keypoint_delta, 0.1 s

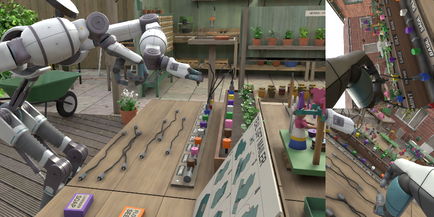R -123 262 1201, 0 100 -1, 100 0 -5, 9, tips 24 37 133, 26 80 135, 8 54 93. L 173 301 1497, 84 41 34, -43 14 89, 0, tips 23 -45 131, 27 -72 135, 9 -56 78. Base. Camera 499, 0 28 96, 100 1 0

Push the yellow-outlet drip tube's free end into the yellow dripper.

R500500500504501500495501500t500500500i500500500m500500500 L540517488512469505511469505t505476486i506525482m500500500 B500500500
